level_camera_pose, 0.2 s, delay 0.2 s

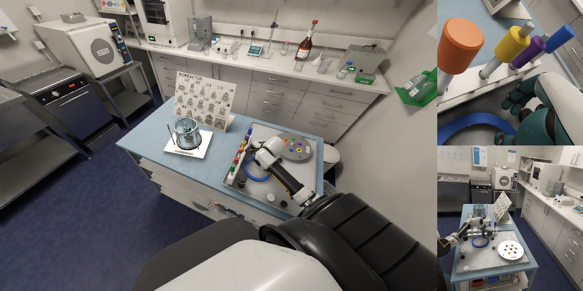R 197 653 473, 0 100 -1, -14 1 99, 32, tips 15 24 125, 24 70 126, 7 70 125, -10 40 66, -21 39 60. Base. Head -25 50. Camera 688, 0 77 64, 100 0 0
R549663368500600499486501599032t500500500i500500500m500500500r500500500l500500500 B500500500 E500500

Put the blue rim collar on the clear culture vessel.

R549667368500600499486501599032 E501500
